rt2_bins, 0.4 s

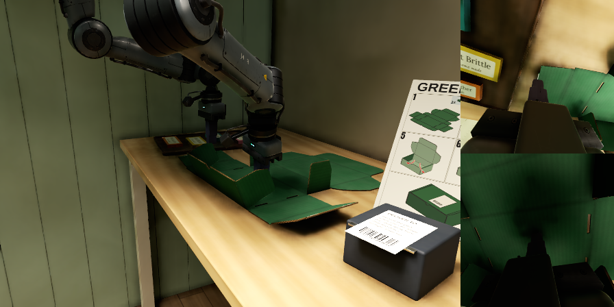R 435 -16 17, 12 18 -98, 10 -98 -17, 0. L 433 298 52, -1 1 -100, 8 -100 -1, 0. Base. Camera 11 -723 322, 41 87 -28, 90 -43 0

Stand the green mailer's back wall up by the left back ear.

0 128 128 128 128 128 128 255 128 137 160 126 130 107 255 128 128 128
